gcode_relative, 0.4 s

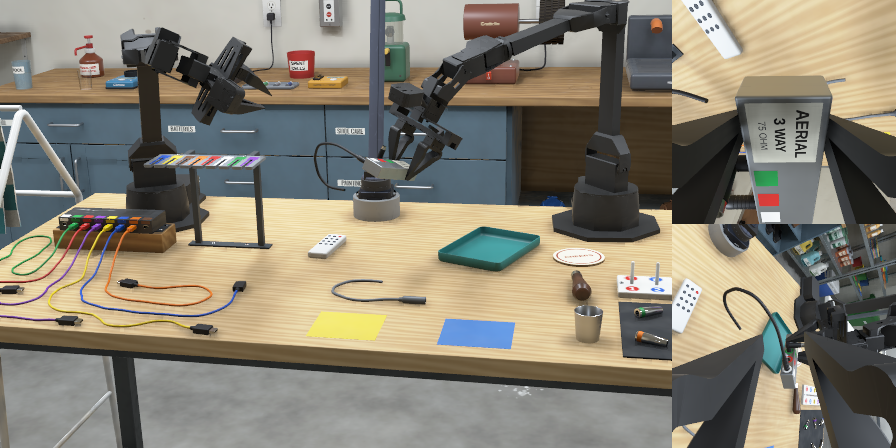R 360 -147 320, -62 63 -47, -10 53 84, 24. L 301 85 181, 20 -49 -85, 63 73 -27, 40. Camera 2019 265 627, -94 -16 -30, -16 99 -4

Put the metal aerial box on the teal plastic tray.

T1 G91 G1 X-0.6 Y-1.4 Z1.0 A0.0 B0.0 C0.0 S23.2
T2 G91 G1 X-37.0 Y70.8 Z-33.7 A6.7 B4.9 C11.9 S35.8
